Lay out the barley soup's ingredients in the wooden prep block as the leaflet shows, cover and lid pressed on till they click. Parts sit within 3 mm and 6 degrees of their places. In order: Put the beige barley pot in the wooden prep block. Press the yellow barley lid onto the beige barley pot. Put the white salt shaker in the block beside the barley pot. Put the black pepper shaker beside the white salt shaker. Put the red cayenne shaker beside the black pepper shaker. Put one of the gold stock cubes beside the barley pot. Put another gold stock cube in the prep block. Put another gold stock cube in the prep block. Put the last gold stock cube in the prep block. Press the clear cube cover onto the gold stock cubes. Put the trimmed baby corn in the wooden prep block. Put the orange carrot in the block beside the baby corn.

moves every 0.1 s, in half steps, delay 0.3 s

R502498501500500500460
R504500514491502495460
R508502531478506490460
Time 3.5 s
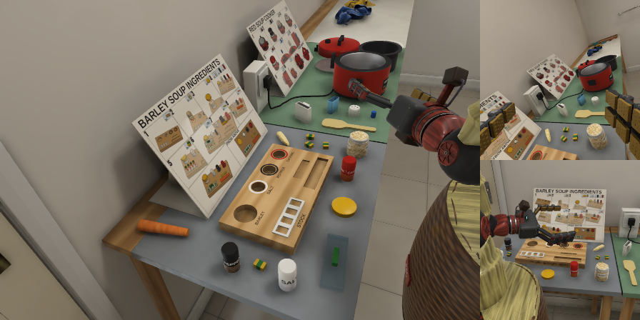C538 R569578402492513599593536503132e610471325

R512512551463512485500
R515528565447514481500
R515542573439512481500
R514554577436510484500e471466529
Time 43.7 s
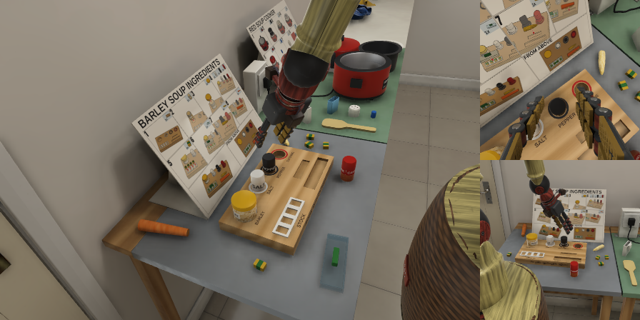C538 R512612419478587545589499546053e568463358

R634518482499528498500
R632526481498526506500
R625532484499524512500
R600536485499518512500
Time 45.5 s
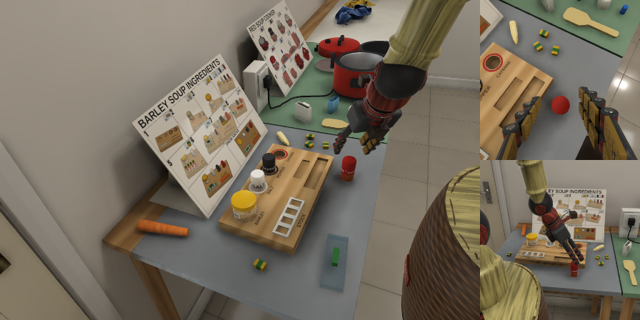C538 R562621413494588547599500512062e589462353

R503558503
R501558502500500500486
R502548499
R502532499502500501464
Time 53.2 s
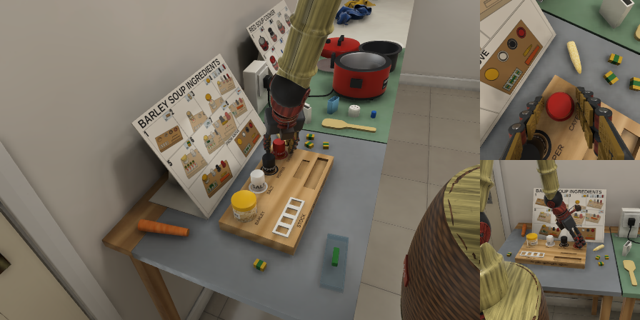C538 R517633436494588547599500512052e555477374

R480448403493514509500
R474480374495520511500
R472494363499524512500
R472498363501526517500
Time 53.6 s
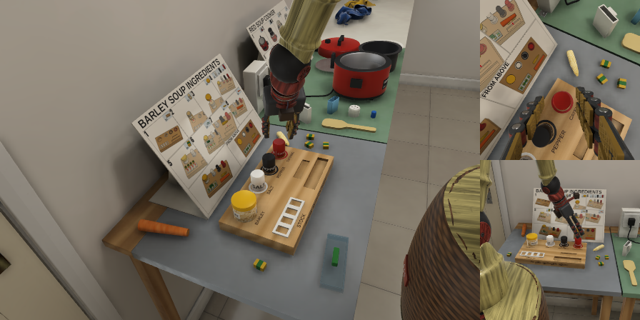C538 R516616431494589546600503509052e562465366

R472500363502526523500
R474504364497526526500
R474510364487526525500
R474516372474526520500
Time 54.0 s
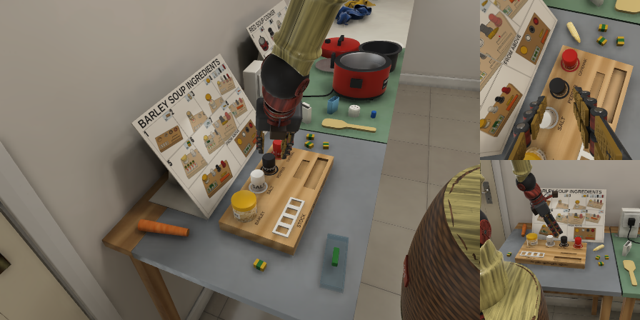C538 R510614405492588546599512493044e561461350

R477520383463524512500
R480522395457520504500
R484524410459518497500
R487526428465514492500
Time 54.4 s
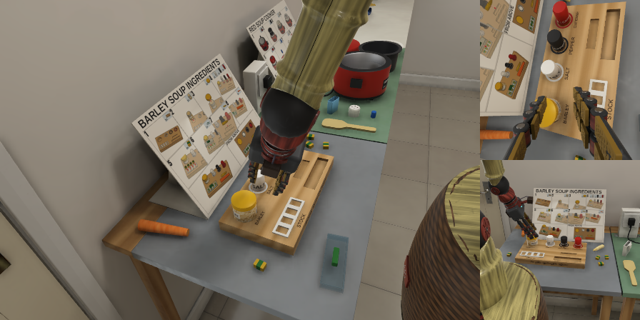C538 R504616377486590542592527473044e560461337

R489528435467512491500
R490532439470512489500
R494540448474512488500
R496544462478508490500
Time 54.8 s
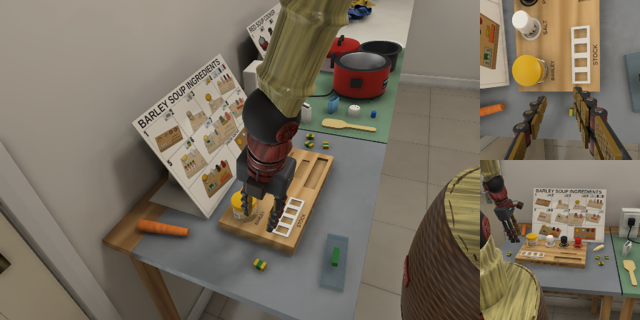C538 R500621358491598519588517455044e553460336

R499528481487504494500
hold
hold
hold
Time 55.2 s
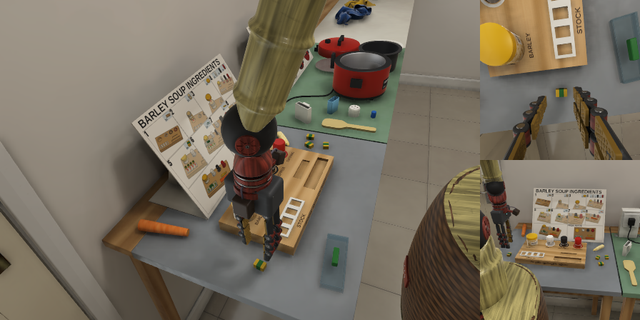C538 R498629347499600502585502447044e544466337

hold
hold
R503500505
R503498505
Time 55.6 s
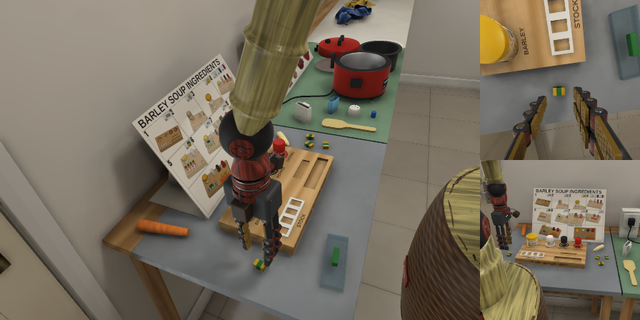C538 R498630347500600500584500446044e543467338

hold
hold
hold
R502514501
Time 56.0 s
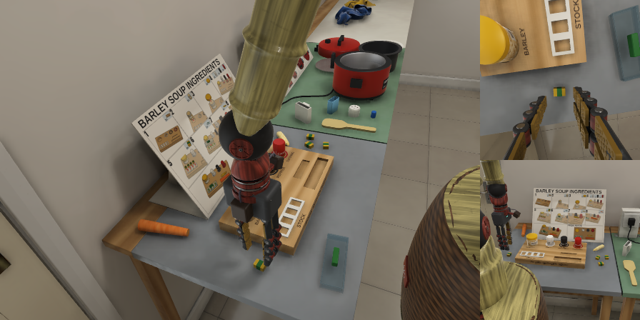C538 R498630347500600500584500446044e543467338

R500532500
R502546501500498500500
R500548500499498502492
R502540501
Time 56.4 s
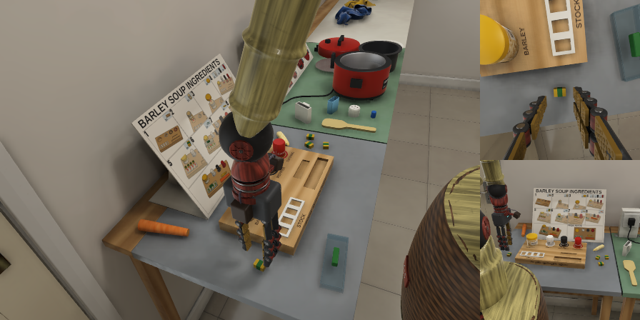C538 R498632347500600500584500446044e542468338

R502526501
R504510501
R504502501500500500500
hold
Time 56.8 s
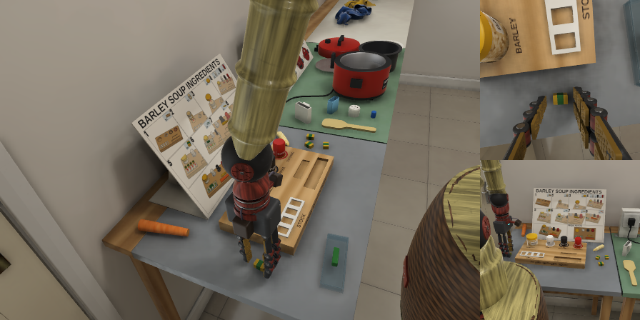C538 R498642347500600500585500447044e535475340

R502496501500500500478
hold
hold
hold
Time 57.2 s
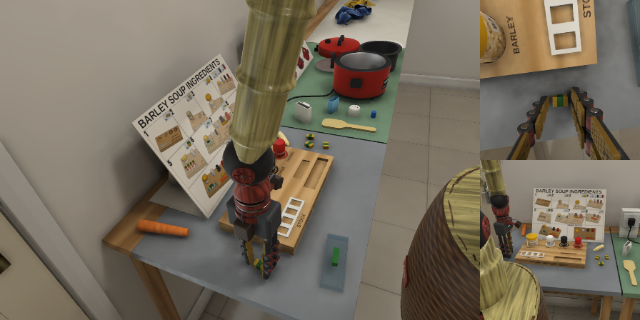C538 R498643347500600500585500447035e534476340

hold
hold
hold
hold
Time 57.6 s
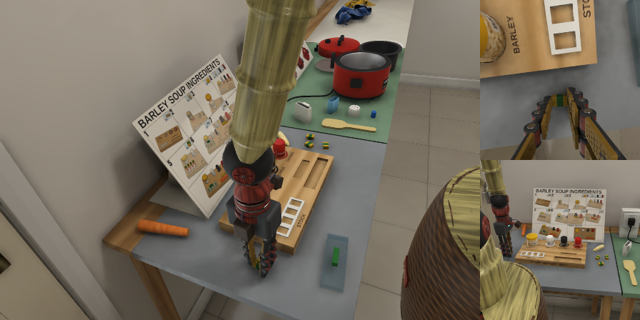C538 R498643347500600500585500447024e534476340

R502494501
R504480501
R505462504
R514444516503496503500
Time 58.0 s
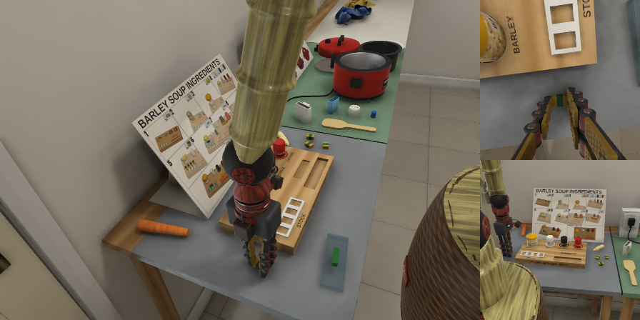C538 R498643347500600500585500447023e534476340

R526434534507494504500
R546442557504492501500
R557460570501490498500
R557486570497492497500
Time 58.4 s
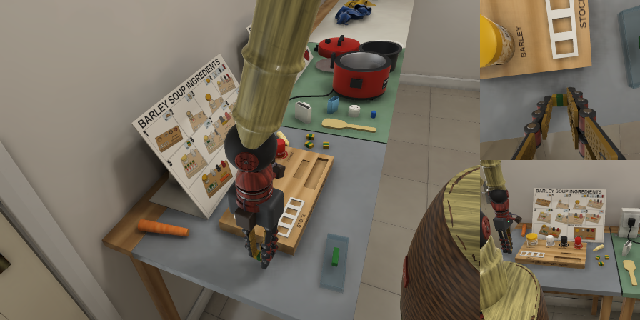C538 R499635349498600502586502449023e539471340

R548504559495494496500
R528518533
R511522512
R502516501
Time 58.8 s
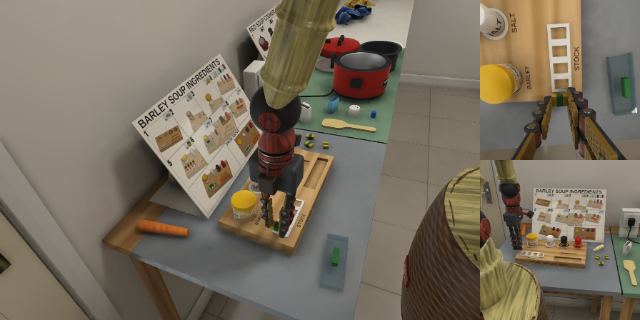C538 R510629362498600501588502453023e550464346

hold
R502498501500500500500
R504496501
hold
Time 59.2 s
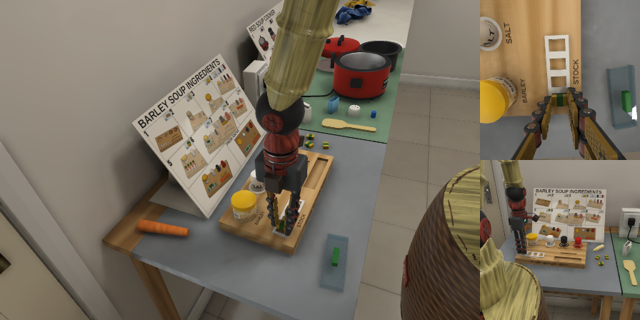C538 R512633365500600500589500454023e548466351

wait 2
R502498499
R501500498
R499502498
R501506498
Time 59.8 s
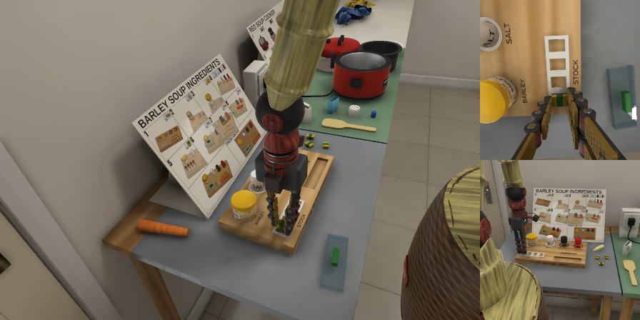C538 R512633365500600500589500454023e548466351

R502508499
R502510501
R502508501
R502508501
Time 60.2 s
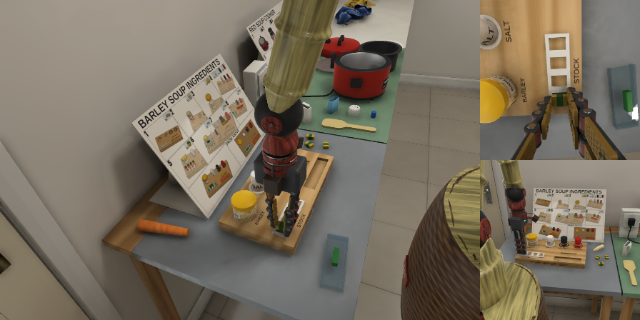C538 R512634365500600500589500454023e547467351

R502506501
R502496501
hold
R502498501
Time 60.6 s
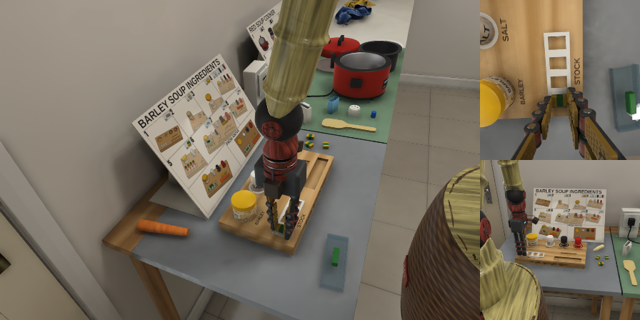C538 R512635365500600500589500454023e546468351

hold
hold
hold
R504498501500500500510
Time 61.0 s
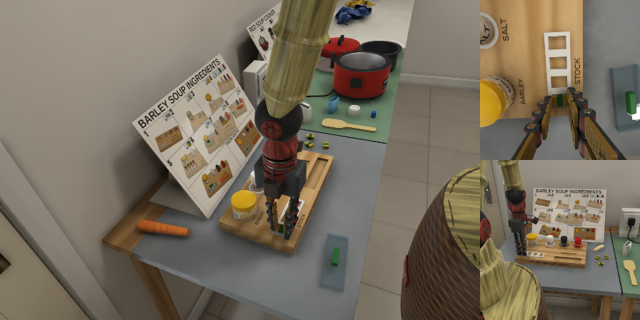C538 R512635365500600500589500454023e546468351

R504498501500500500509
hold
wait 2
R500498500
R502484507502498501500
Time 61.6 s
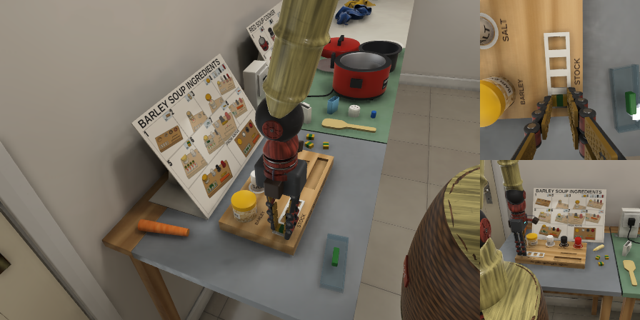C538 R512635365500600500589500454024e546468351

R507462519504498501500
R515452542512498503500
R525460567521498506500
R530470585527496508512
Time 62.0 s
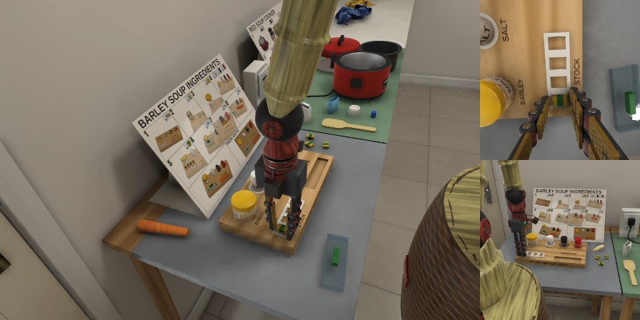C538 R512635365500600501589500455032e547468351

R531478590530496504500
R529482589535498502500
R527484589537498500500
R528484598538496498500
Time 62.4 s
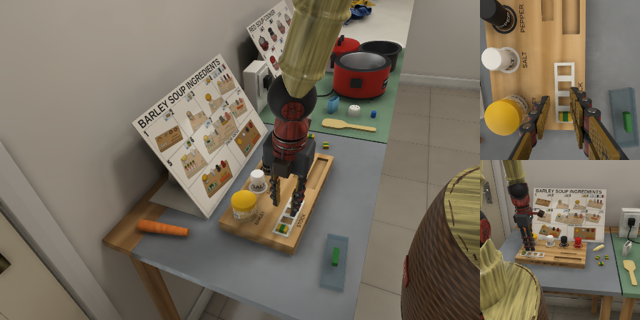C538 R516627377496599513590509457032e556462351

R537484617537496494500
R543486633529496487500
R546490638515498485500
R542494629498498485500
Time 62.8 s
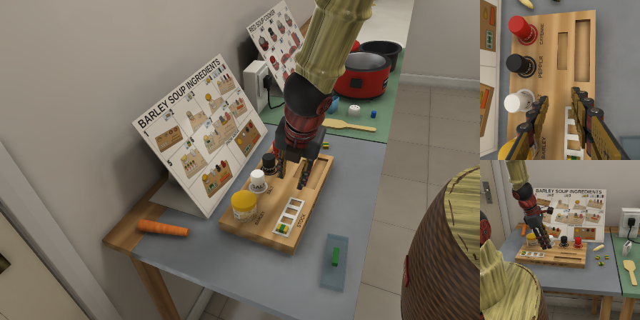C538 R522624396495593535591519463041e564465351

R540496609484498489500
R535496595477498493500
R532496584474498497500
R529498575473498499500
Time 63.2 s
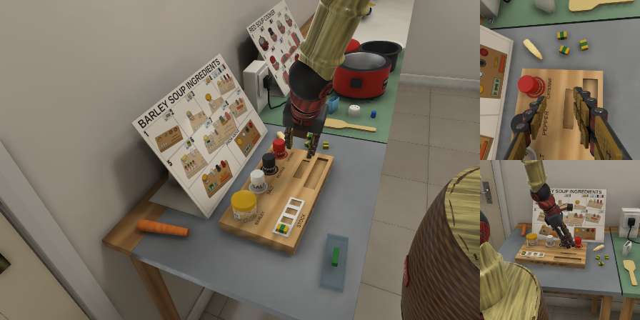C538 R531622423502590544593514466044e566468362

R524498569473496501500
R523498567472496502500
R528500583469496506500
R536506602467496507500
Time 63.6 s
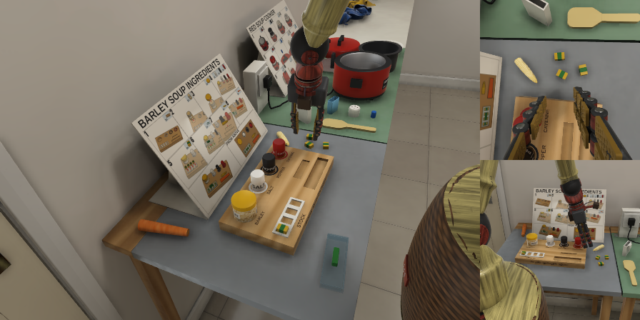C538 R538623441505596527594505466044e569467380

R528526583475496507500
R515546542
R505538505498498499500
R499512496
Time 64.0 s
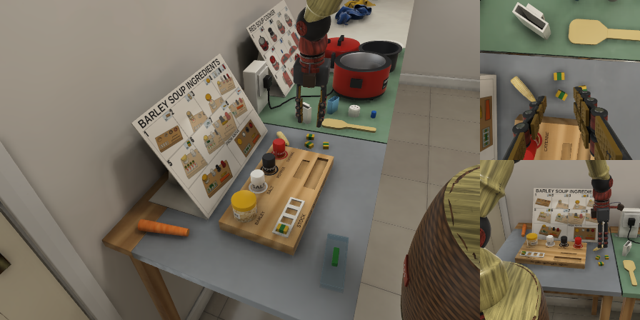C538 R544623459502600505595500468044e575475396

Re501512498
R503498497502500501500
hold
hold
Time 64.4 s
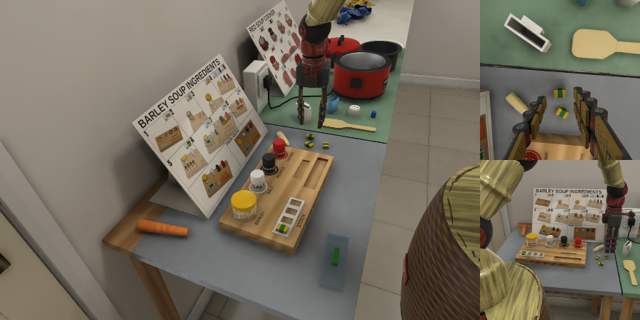C538 R545630465500600499595499469044e576482403

R501510498
R501526496
R501542496500502500500
R501546498502502501492
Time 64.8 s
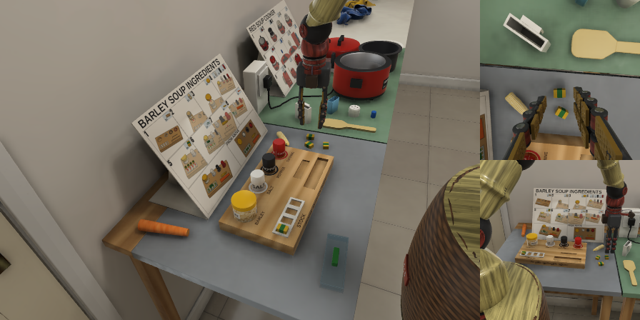C538 R546631465500600500595500469044e576482403

R501540496
R501528496502500501469
R501514496
hold
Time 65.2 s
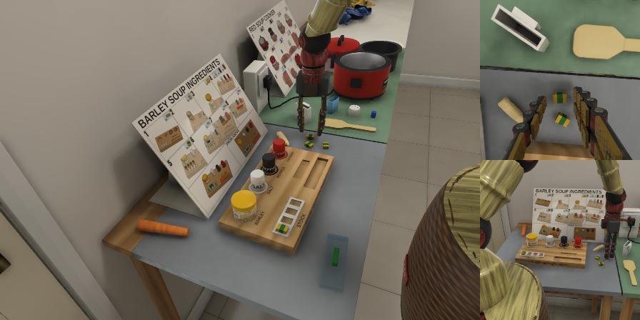C538 R546639465500600500595500468044e574488406

hold
hold
hold
hold
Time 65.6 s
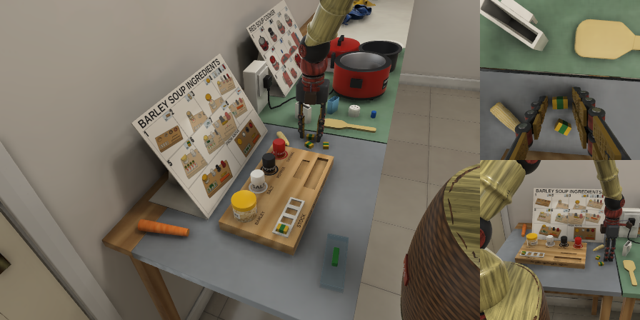C538 R545643465500600500595500468036e573490408

hold
hold
hold
hold
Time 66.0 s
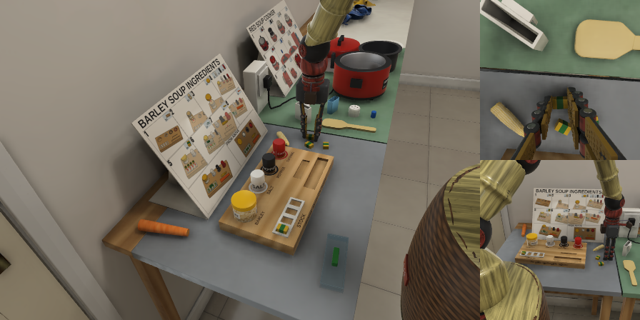C538 R545643465500600500595500468024e573490408

R502480499
R501458496
R494440477506502500500
R487438451514502496500
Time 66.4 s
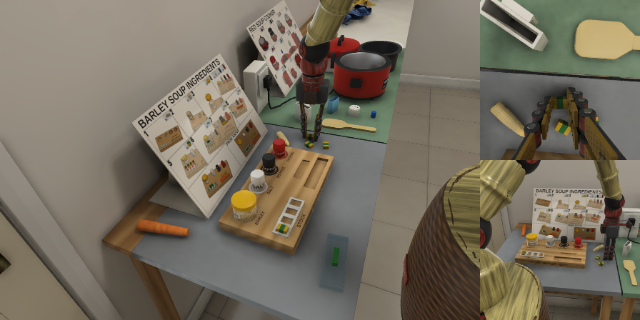C538 R545643465500600500595500468023e573490408

R482452432523502494500
R479468429527502493500
R479484427529502494500
R478486431528504496500
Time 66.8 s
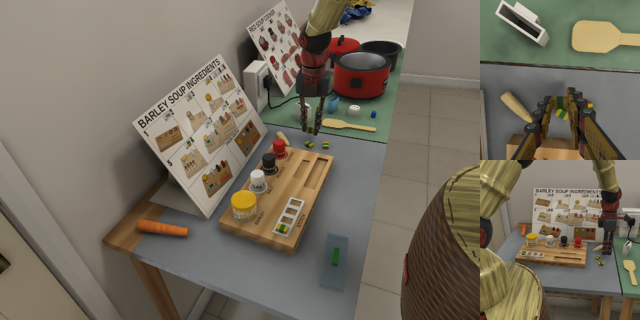C538 R544634461501600505595501467023e574481400

R478488431530504498500
R480490432529502500500
R480490426529502502500
R474490409526504505500
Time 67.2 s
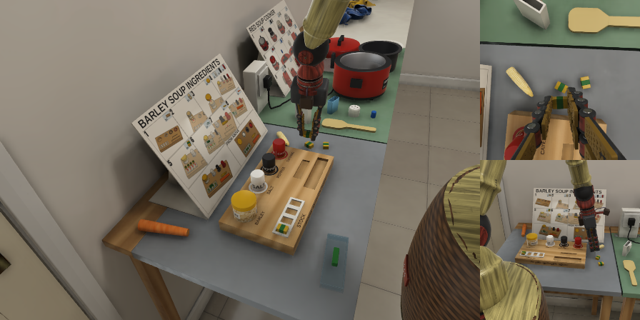C538 R540629446505597525594504466023e568473386

R467490391522504510500
R464494379506504514500
R462496377487504515500
R462498377468504512500
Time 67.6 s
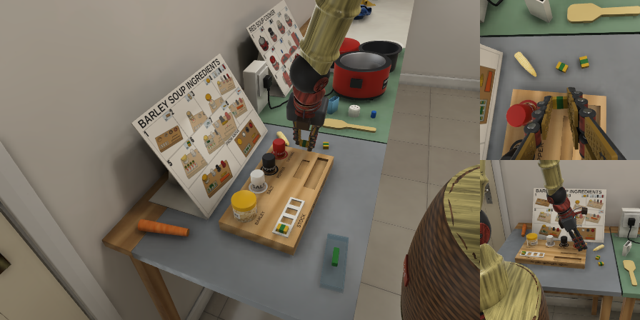C538 R534628430505590544593511466023e566472368

R464502379456504508500
R467502397457504504500
R475504414462504502500
R480504424465504498500
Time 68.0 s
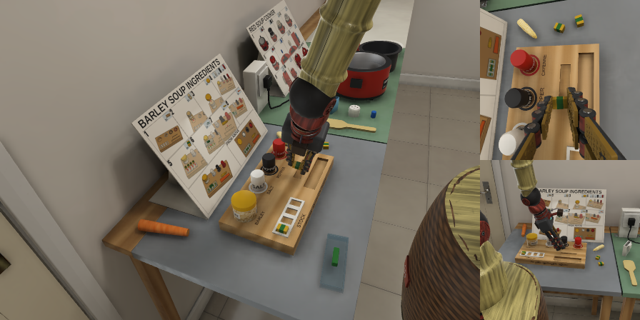C538 R526627405498592540591518463023e565469354

R479506421468504497500
R476508416470502498500
R480516432478502498500
R490524464
